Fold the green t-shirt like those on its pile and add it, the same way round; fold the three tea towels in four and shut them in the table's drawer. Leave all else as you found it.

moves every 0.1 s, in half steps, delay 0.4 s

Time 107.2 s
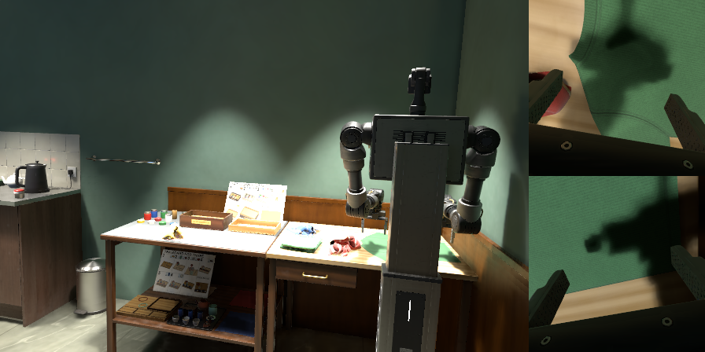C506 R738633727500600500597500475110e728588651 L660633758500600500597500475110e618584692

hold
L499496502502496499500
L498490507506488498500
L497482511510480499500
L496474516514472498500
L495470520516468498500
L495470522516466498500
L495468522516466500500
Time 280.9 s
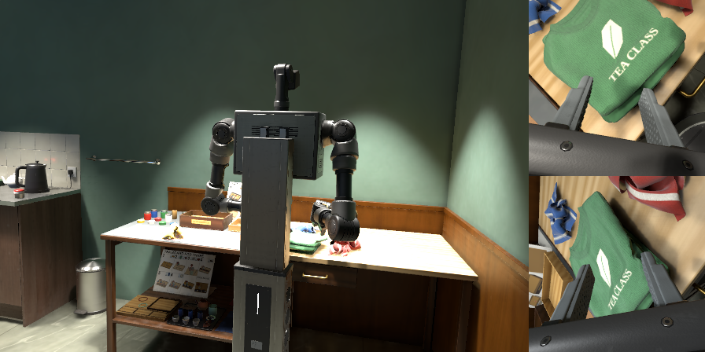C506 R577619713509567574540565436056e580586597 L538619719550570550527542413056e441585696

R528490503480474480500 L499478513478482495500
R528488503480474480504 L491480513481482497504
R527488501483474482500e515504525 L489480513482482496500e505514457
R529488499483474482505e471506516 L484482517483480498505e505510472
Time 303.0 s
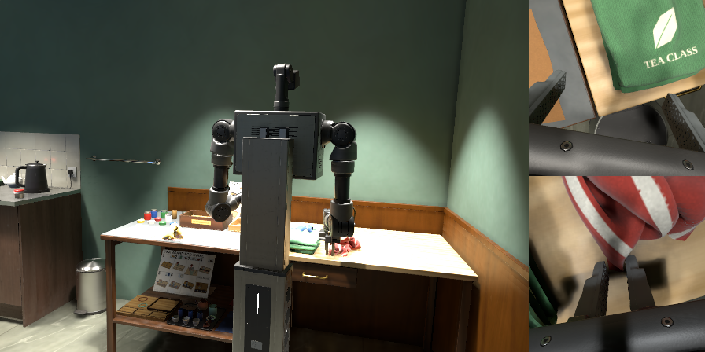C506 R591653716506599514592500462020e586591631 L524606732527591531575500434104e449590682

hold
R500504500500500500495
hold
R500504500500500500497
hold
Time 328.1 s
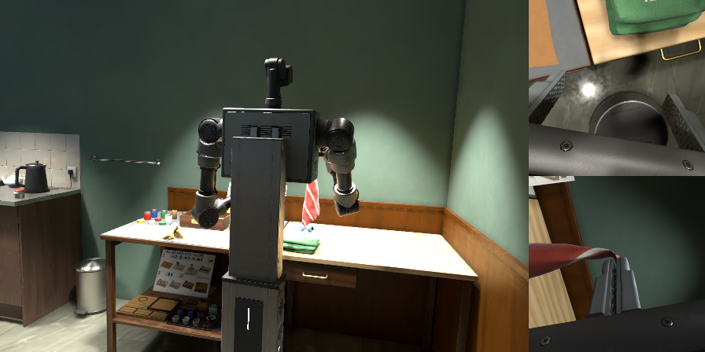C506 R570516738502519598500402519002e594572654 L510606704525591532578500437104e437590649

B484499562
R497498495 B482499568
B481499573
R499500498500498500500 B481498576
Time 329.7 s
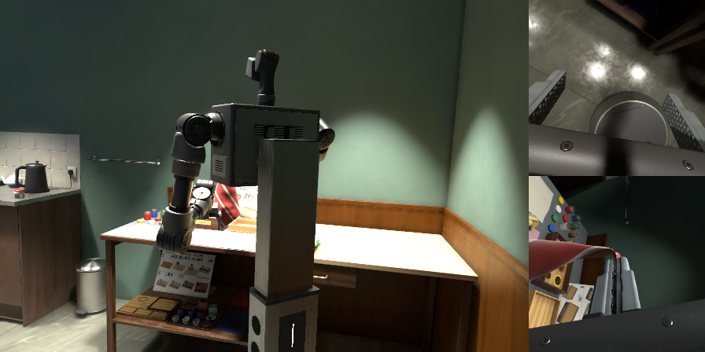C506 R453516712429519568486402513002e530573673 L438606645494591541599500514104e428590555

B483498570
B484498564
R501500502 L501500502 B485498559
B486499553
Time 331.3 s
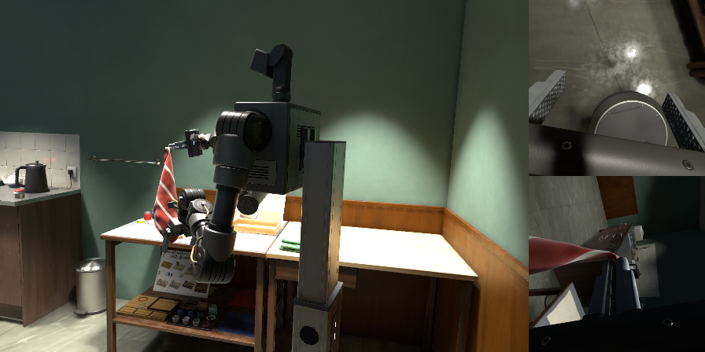C506 R401516641403519515481402503002e486573651 L426606577472591530573500568104e470590498

B441500493
B436500494
B434501494
B436501494
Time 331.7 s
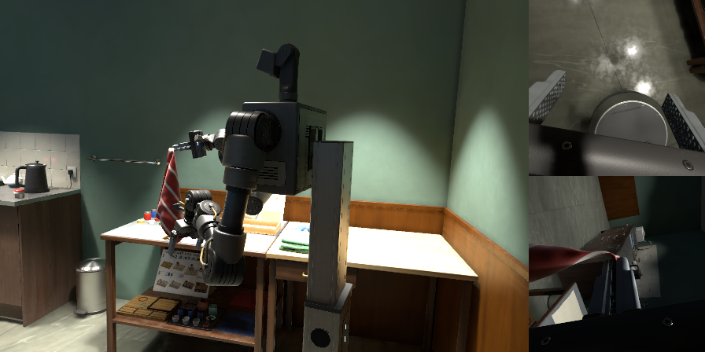C506 R408517636403520515481402503002e495572649 L435607572472591529572500569104e480590493

B442501495
B450501497
B459501497
B471501498
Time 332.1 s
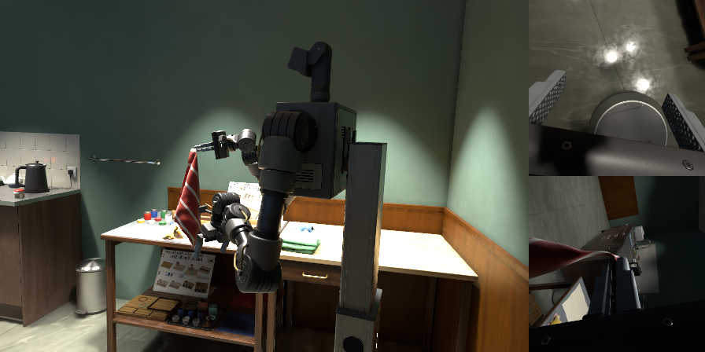C506 R434516626403519515481402503002e520572639 L460606563472591530572500569104e504590483

B485501499
B495501498
B500501494
B499501488
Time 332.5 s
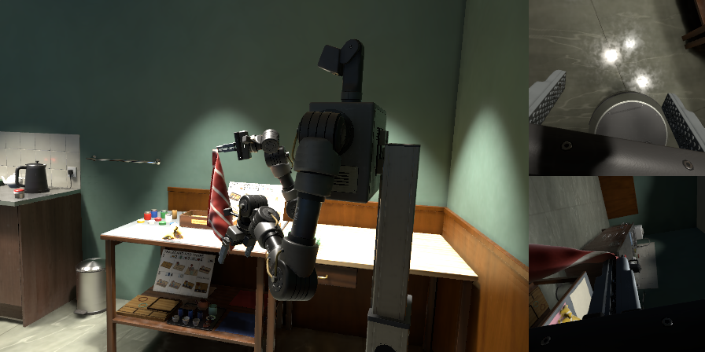C506 R456516618403519516481402503002e540572631 L481606554472591530573500569104e524590475

B498501480
L506498500 B497501472
R508498500 B496501464
L501500502500502500500 B494501457
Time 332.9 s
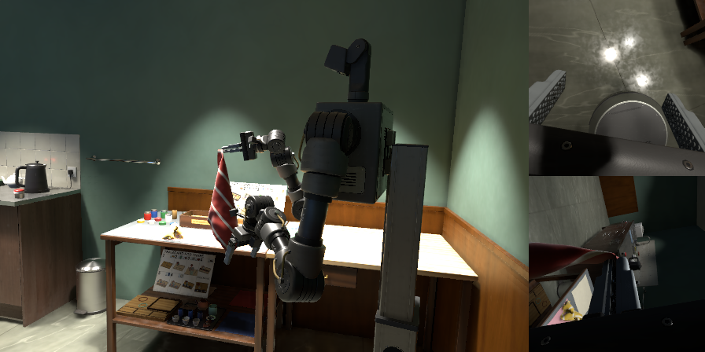C506 R460516618403519517481402503002e545572630 L484606554472591530574500568104e527590474

B494501450
R501500502 B494501444
R502498501 B493502439
B492502435
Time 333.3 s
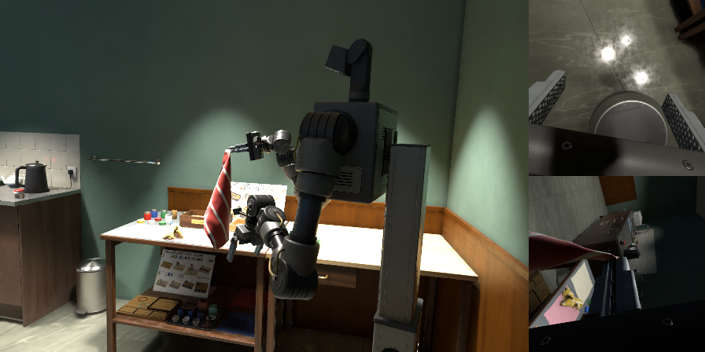C506 R468516627405519525481402505002e554572632 L487606562475591532579500562104e523590478

L502498499 B491502430
B491502426
B491502423
R502500499 B491502420
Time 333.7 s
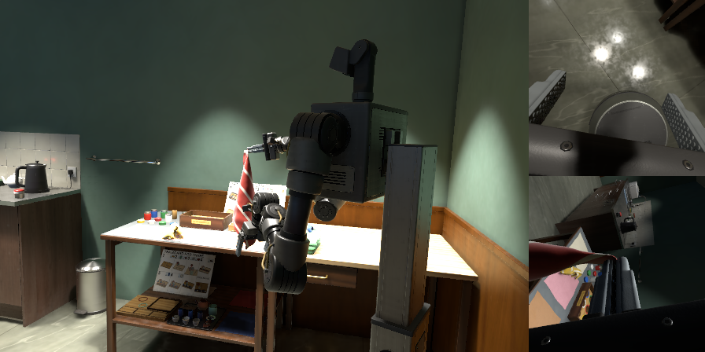C506 R484516642409519537482402507002e573573634 L494606574480591536587500549104e518590488

B490502418
L502500499 B490502415
B490502416
B491502416
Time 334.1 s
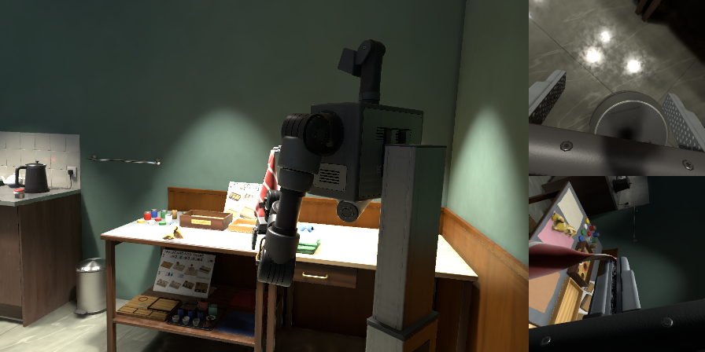C506 R517516660421519558484402511002e598573631 L510606592489591539596500527104e513590501

B490502414
B491502416
B491502418
B491502421
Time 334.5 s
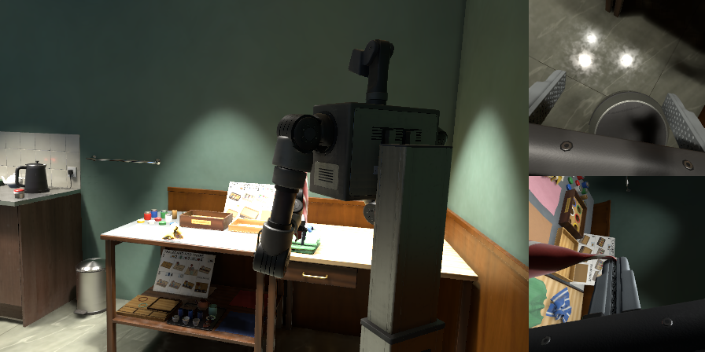C506 R554516671438519576488402515002e626573622 L531606606499591541600500502104e511590517

B491502423
B492502427
B493502430
L498500501 B493502434
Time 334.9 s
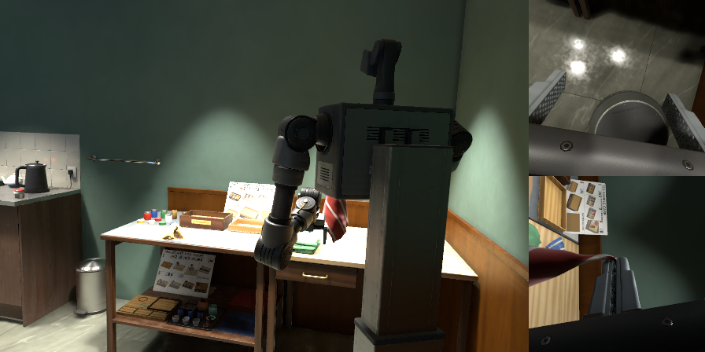C506 R593516671459519589492402517002e650573607 L554606615509591540597500477104e513590534

B494502441
B495502447
R498498501 B495502451
L498500501 B496502458
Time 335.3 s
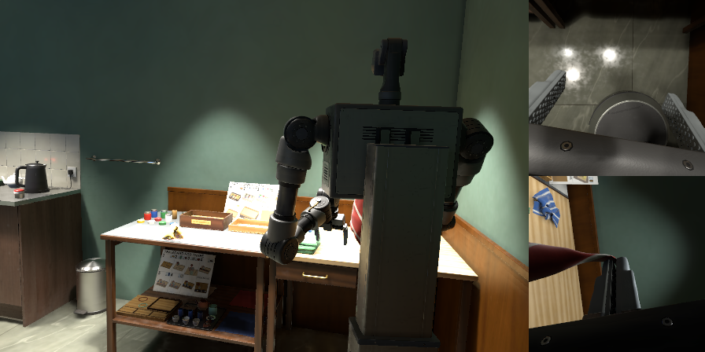C506 R627516664480519596496402519002e668573588 L576606617518591537590500456104e518590548

R498500501 B497502465
L498500501 B497502471
R499500502 B498502478
B499502486
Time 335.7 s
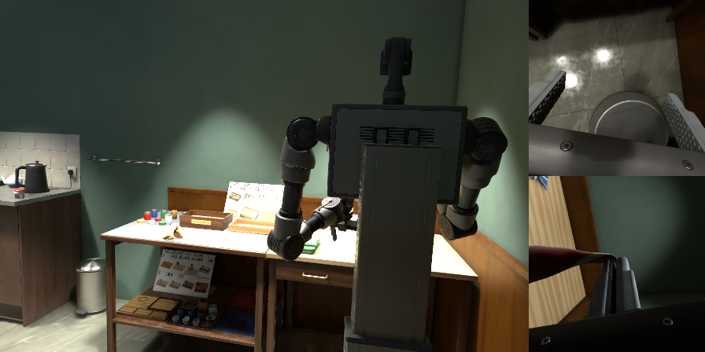C506 R650516654495519598499402519002e678573573 L593606616524591533582500442104e523590557

R496498501 L498500501
B505502497
L498500501 B513502499
B523502495
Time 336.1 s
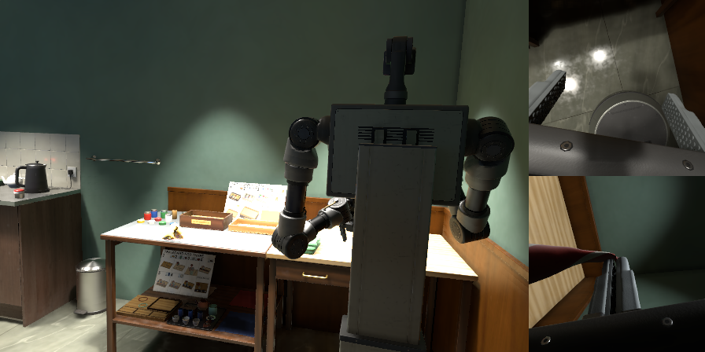C506 R661516647504519598500402519002e683573564 L601606614526591531576500435104e527590561

B533501490
B543501487
B551500488
B557500488
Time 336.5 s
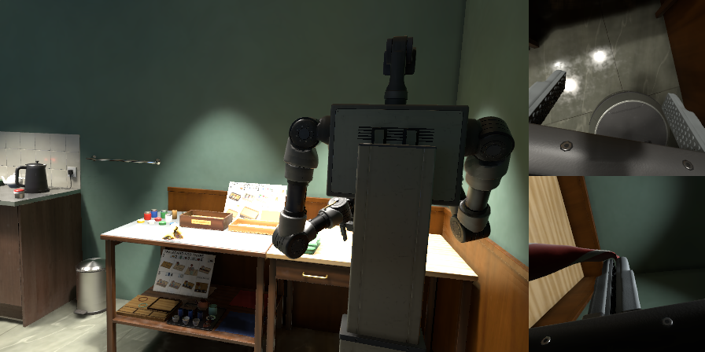C506 R660515649503519598500402519002e684572567 L601606616526591532577500436104e527590563

B562499488
B567499490
R501502502 B570498491
B569498492
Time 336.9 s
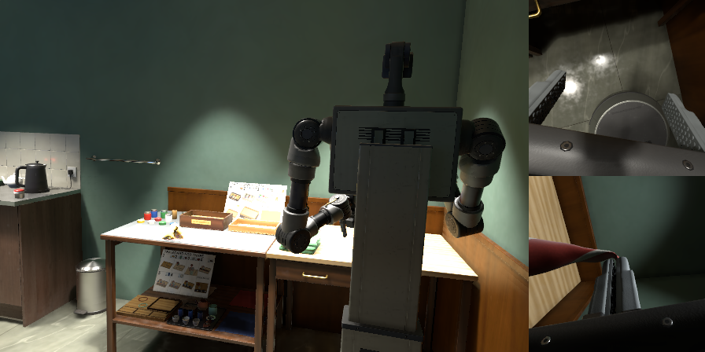C506 R663516663503519598500402519002e688572584 L604606630526591532577500436104e532590579

B569498494
B568498496
B565498497
B558498499
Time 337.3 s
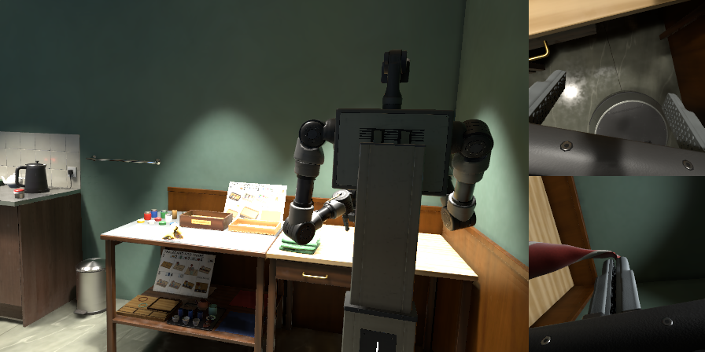C506 R673516693504519598500402519002e696572610 L613606660527591531576500435104e540590606

B553498500
B545498501
B536498502
B527498503
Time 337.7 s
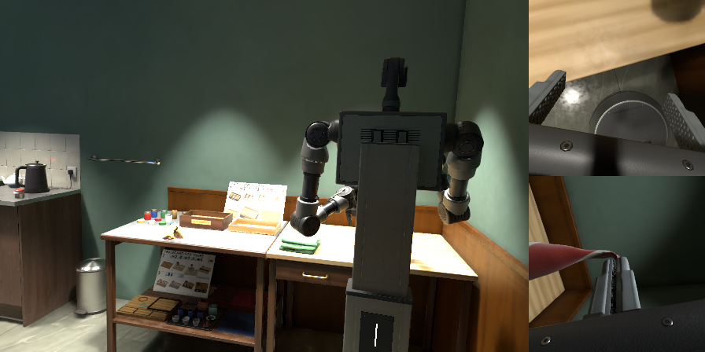C506 R683516720505519598501402519002e705572636 L623606687527591531576500435104e548590634

B516498504
hold
hold
hold
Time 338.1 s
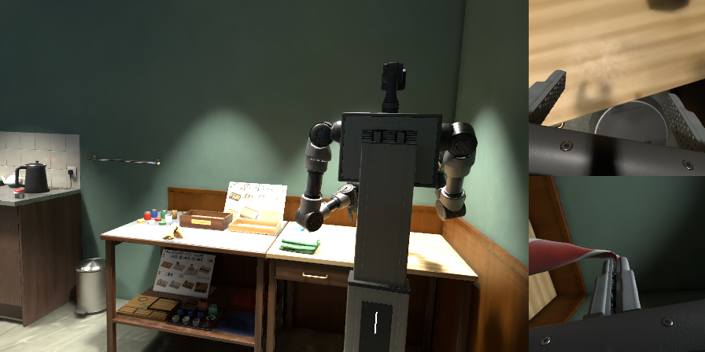C506 R690517738506519598501402519002e711572654 L629606706527591530575500434104e554590653

hold
hold
hold
hold
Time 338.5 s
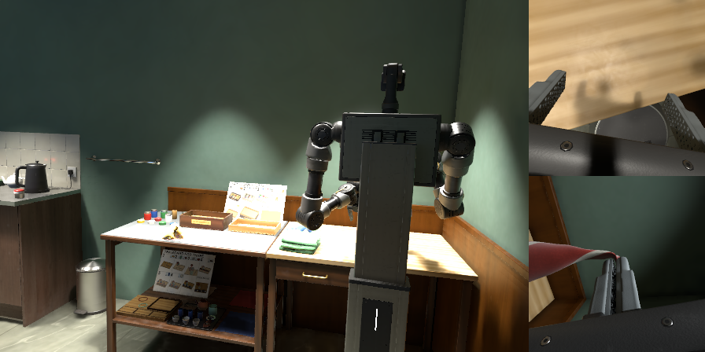C506 R689516742505519598501402519002e712572659 L629606710527591531576500435104e555590657

hold
B500500500
hold
hold
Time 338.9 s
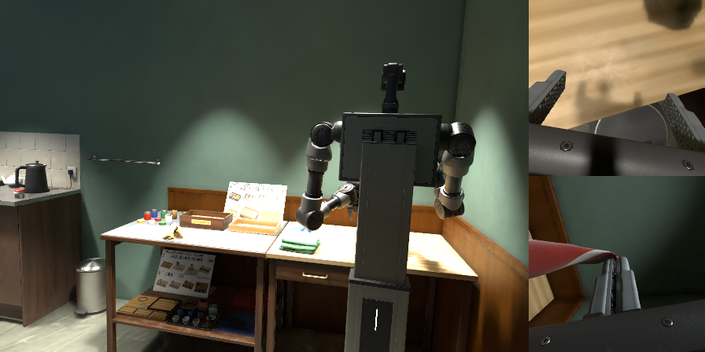C506 R690516742505519598501402519002e712572658 L630606710527591531576500435104e555590657

hold
hold
hold
hold
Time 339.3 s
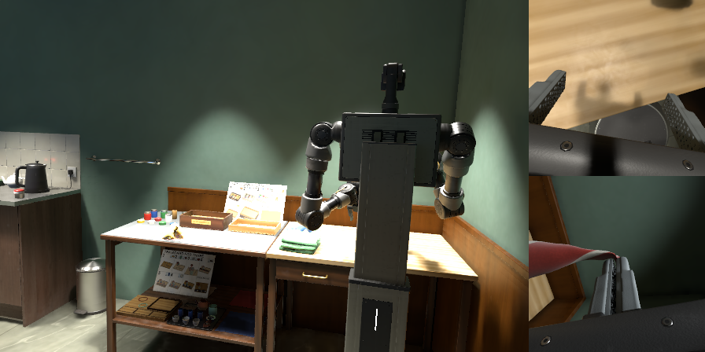C506 R690516742505519598501402519002e712572658 L629606710527591531576500435104e555590657

hold
hold
hold
hold
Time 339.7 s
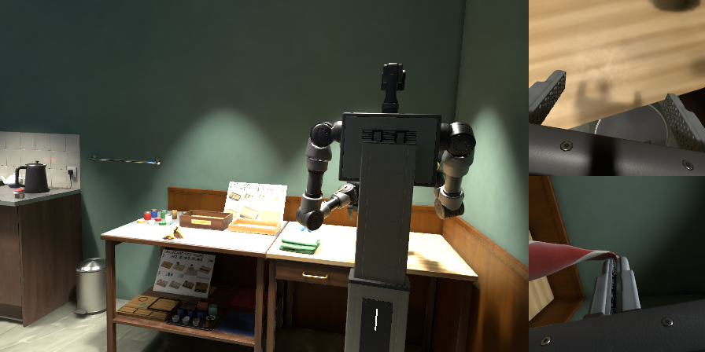C506 R690516742505519598501402519002e712572658 L629606710527591531576500435104e555590657

hold
hold
hold
hold
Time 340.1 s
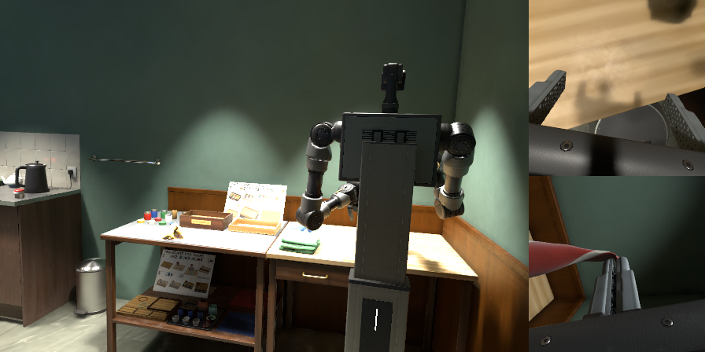C506 R690516742505519598501402519002e712572658 L629606710527591531576500435104e555590657

hold
hold
hold
hold
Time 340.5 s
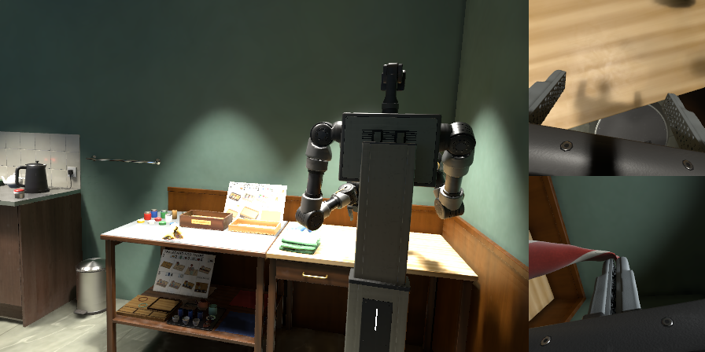C506 R690516742505519598501402519002e712572658 L629606710527591531576500435104e555590657

hold
hold
hold
hold
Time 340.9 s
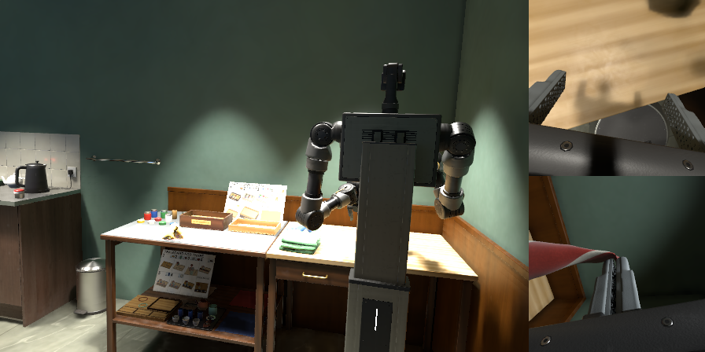C506 R690516742505519598501402519002e712572658 L629606710527591531576500435104e555590657

hold
hold
hold
hold
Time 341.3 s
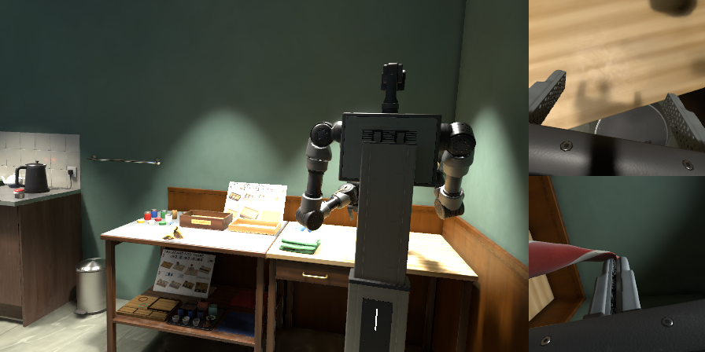C506 R690516742505519598501402519002e712572658 L629606710527591531576500435104e555590657

hold
hold
hold
hold
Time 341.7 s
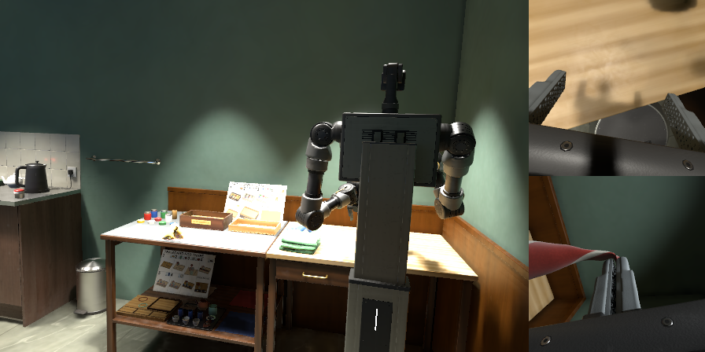C506 R690516742505519598501402519002e712572658 L629606710527591531576500435104e555590657

hold
hold
hold
hold
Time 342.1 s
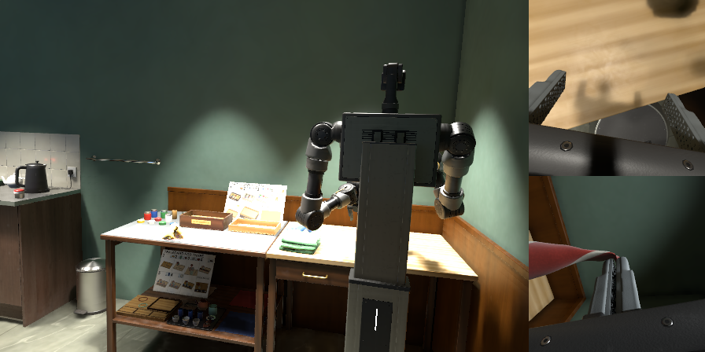C506 R690516742505519598501402519002e712572658 L629606710527591531576500435104e555590657

hold
hold
hold
hold
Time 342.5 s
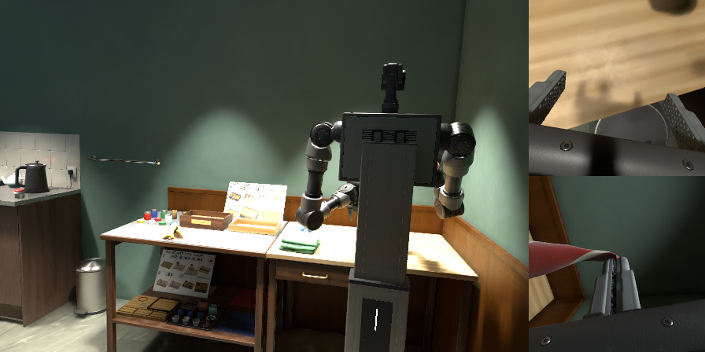C506 R690516742505519598501402519002e712572658 L629606710527591531576500435104e555590657

hold
hold
hold
hold
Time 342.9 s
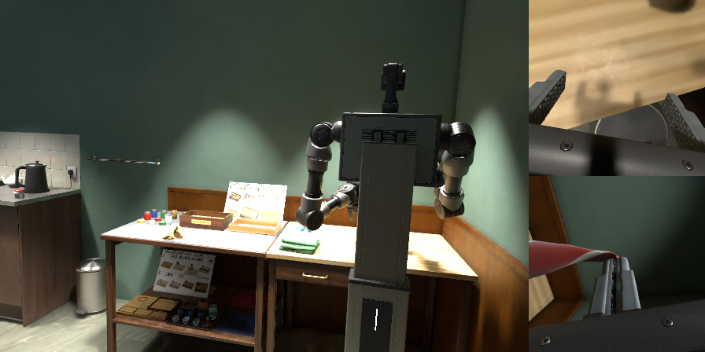C506 R690516742505519598501402519002e712572658 L629606710527591531576500435104e555590657

hold
hold
hold
hold
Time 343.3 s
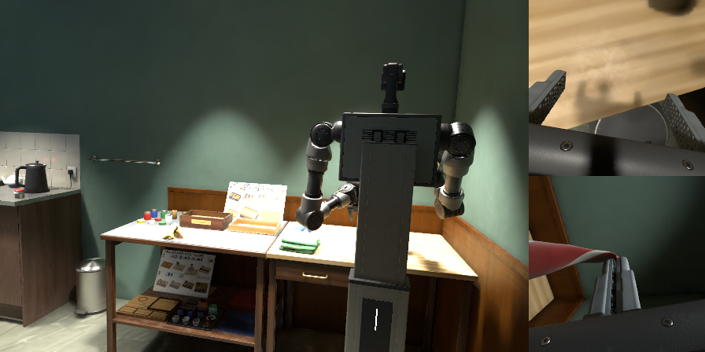C506 R690516742505519598501402519002e712572658 L629606710527591531576500435104e555590657

hold
hold
hold
hold
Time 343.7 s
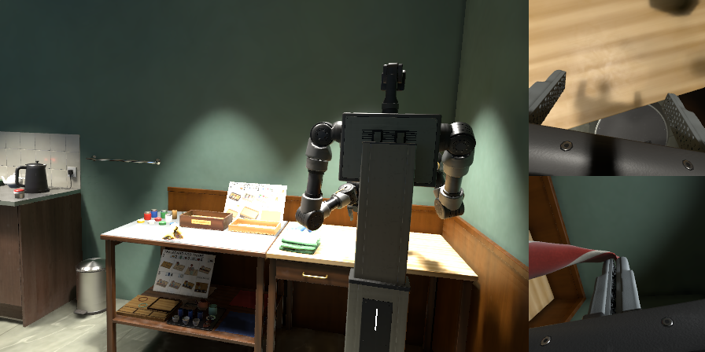C506 R690516742505519598501402519002e712572658 L629606710527591531576500435104e555590657

hold
hold
hold
hold
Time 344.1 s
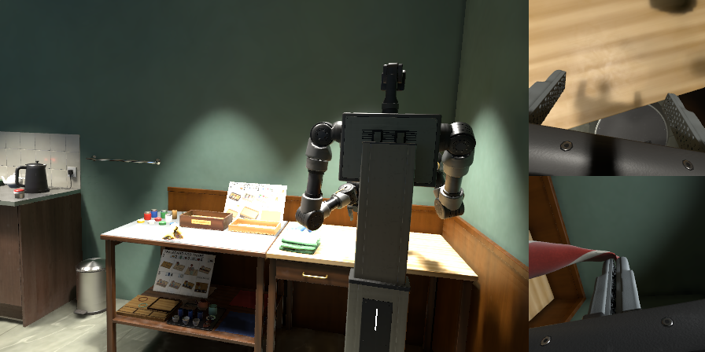C506 R690516742505519598501402519002e712572658 L629606710527591531576500435104e555590657

hold
hold
hold
hold
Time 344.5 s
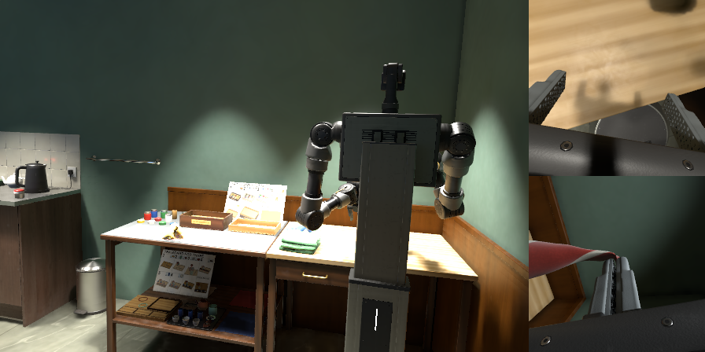C506 R690516742505519598501402519002e712572658 L629606710527591531576500435104e555590657

hold
R500500500501498496500 L504498509505500497500
R500500500499498490500 L512496522511502495495
R500500500500498484500 L519496532516502492500
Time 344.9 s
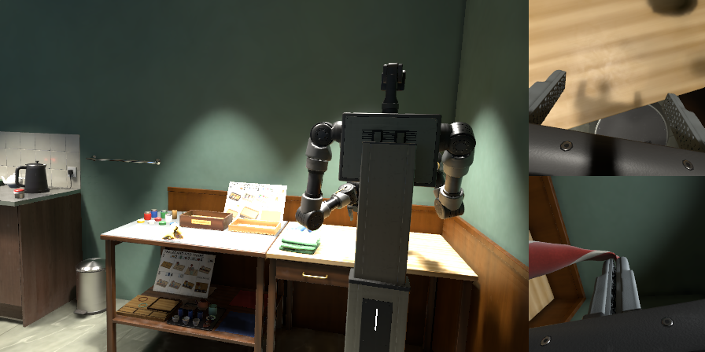C506 R690516742505519598501402519002e712572658 L629606710527591531576500435104e555590657

R500498500499496480500 L523494541520502489491
R500500500498494478500 L524492543522502488500
R498502499498494478500 L523490541522504488496
R500498500500496477500 L523490540521504486500
R500500500500496477500 L524490535521506484496
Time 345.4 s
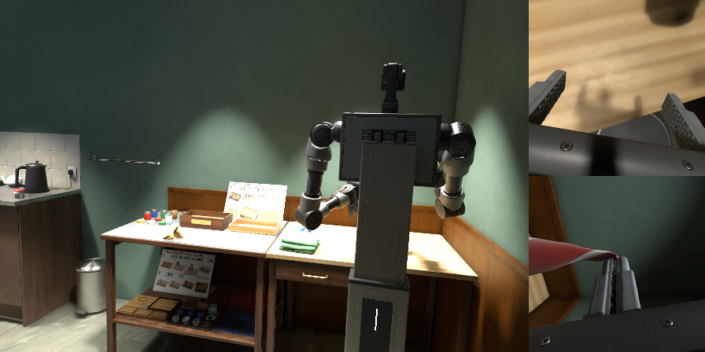C506 R690516742505519598494402519002e713572658 L632605714530588537575502434100e554590659

R502500499500496475500 L524488535521506484500
R502500499498494476500 L523488533521508484495
R500500500498494476500 L521486532519508485500e483494513
R496500499500496475500 L518486528519508485496
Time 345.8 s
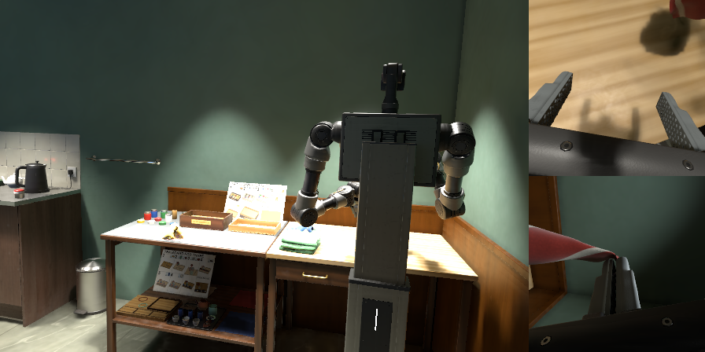C506 R689516742504519598478404520002e713572658 L637604722538579548574505433091e549587666

R500496500500496475500 L515486527519510485500
R502500499498494476500 L516490523516510483496
R500502500498494476500 L516490521514512484500
R502498499500496475500 L511488518512512484496
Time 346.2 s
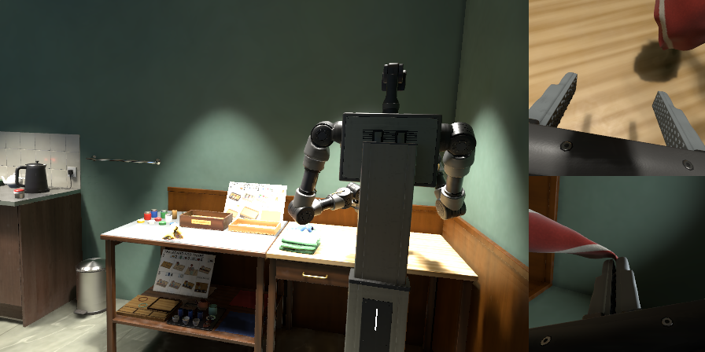C506 R690516742504520598461410519002e713572658 L642602729549566557571507430082e546586669

R498500501500496475500 L508488516512512484500
R498500501500494475500 L507490513512512484496
R500500500500494475500 L507490511511514487500
R498502499498494476500 L504490509511514485495
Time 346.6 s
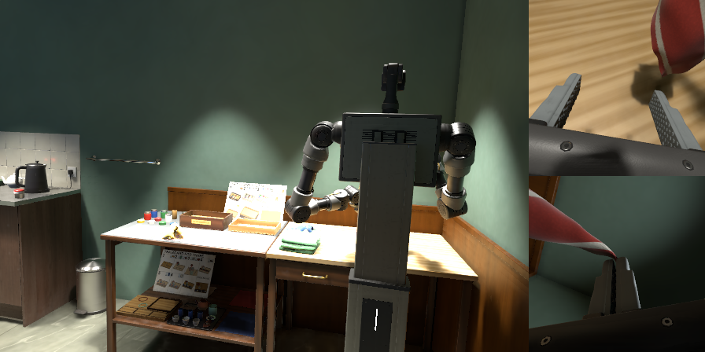C506 R690516742504519598445419518002e715571658 L645599735560553560567508426074e542585671

R502498499500496475500 L498492509509516485500
R499500498500496475500 L496494507507516488496
R502498499500496475500 L493492506507516488500
R500500500498494476500 L492494502505516486496
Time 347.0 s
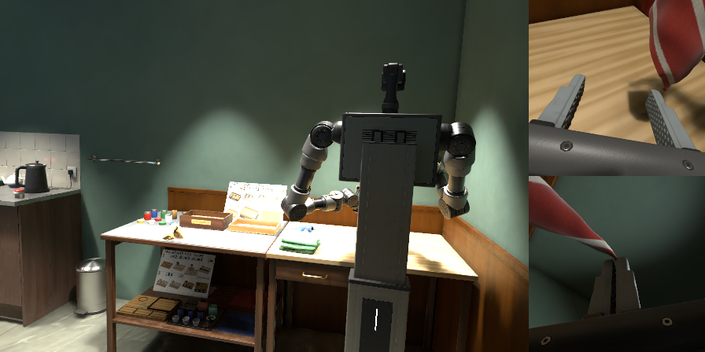C506 R689516742504519598431430516002e717571658 L647597737570542558561507421066e538583674

R498502501498494476500 L489496499505516486500
R498500499500494475500 L485496500503518489496
R502498499500496475500 L483496498503518489500
R502500499500496475500 L481494499501518489495
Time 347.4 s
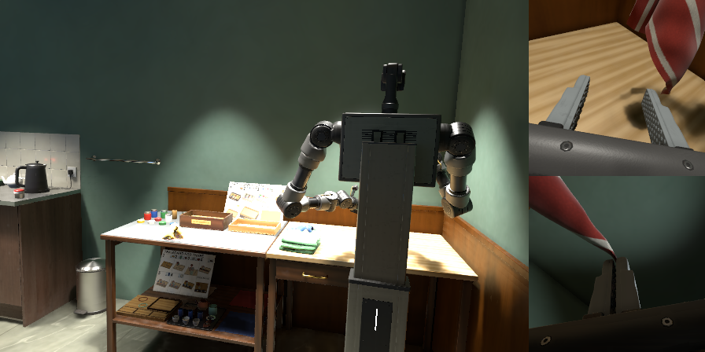C506 R690516742504519598419444514002e720570658 L646595739580531552553507415057e532580677

R502500499500496475500 L477496498501518489500
R499500498500494475500 L474496496500518492496
R498498501500494475500 L469498494498518492500
R498500501498494478500 L465496495498516492500
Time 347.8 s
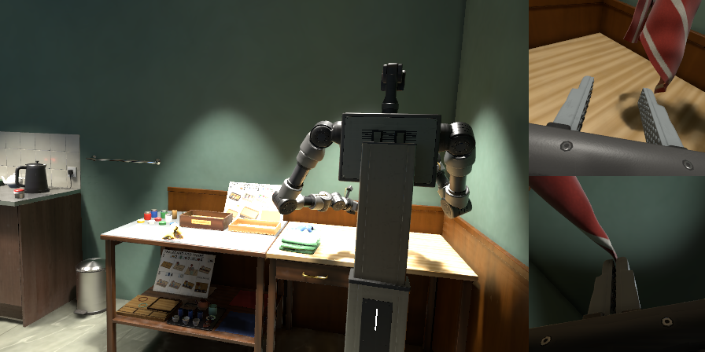C506 R689516742504519598409459511002e720570658 L643594739588523542542505410049e527576679

R500500500499496482500 L472496495498514492500
R499500498501498487500 L482498496499510496500
R504498499500500492500 L491500498499506498500
hold
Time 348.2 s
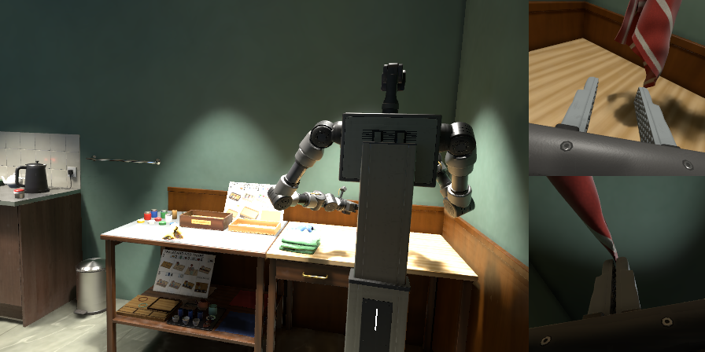C506 R690516742503519598403476508002e722569658 L638594738594517531531502405040e521572682

hold
hold
R500498500
hold
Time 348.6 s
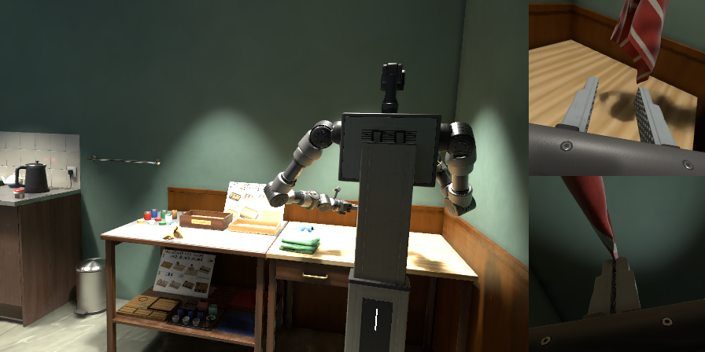C506 R690516742504519598401486506002e723568658 L634593738596514524524500403040e517569684

L502500499
L504500499
L502500499
hold
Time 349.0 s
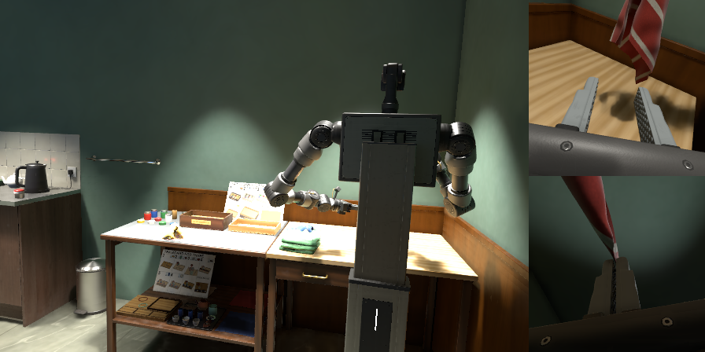C506 R689516742504519598401486506002e722568658 L633593738596514523523500403040e517569684

hold
hold
hold
hold
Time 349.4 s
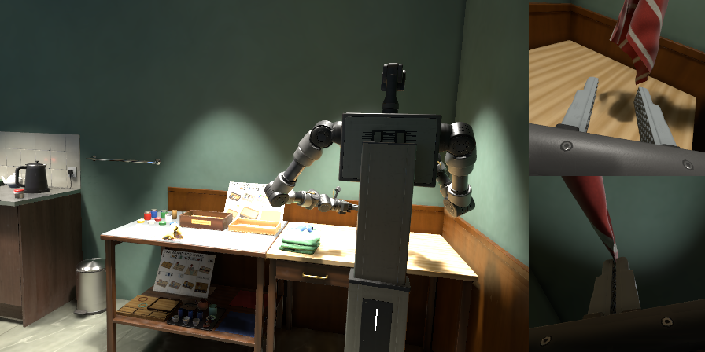C506 R690516742504519598401486506002e722568658 L634593737596514523523500403040e518569684

L512498505500502500497
L522498513499506498500
L537498521501510498500
L544498528501512498500
L551498528501512496500
L549498529499512496497
L548498527499512496500
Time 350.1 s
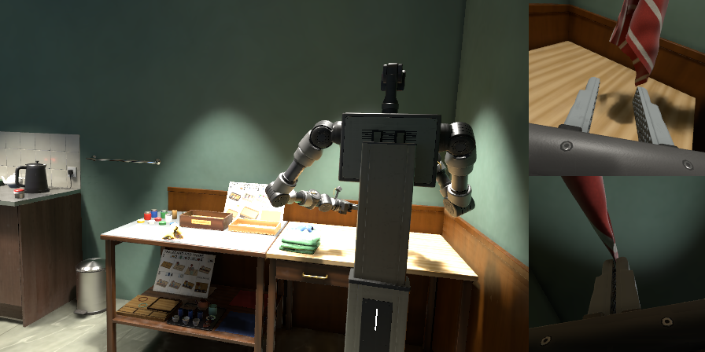C506 R690516742504519598401486506002e722568658 L636593739597513521522500402037e520569686

L546496527501512498500
L546498527501512498500
L548498527501512498500
L553500519499510496500
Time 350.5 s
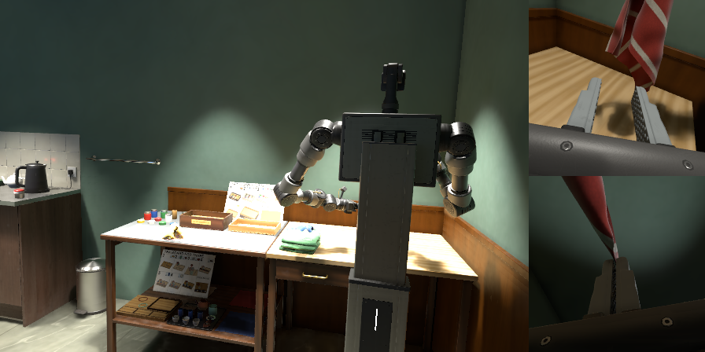C506 R690516742504519598401486506002e722568658 L646593744599510513513500401034e530570694

L555498513499510496496
L555500506499508496500
L557498504501508498500
L556500500501506498500
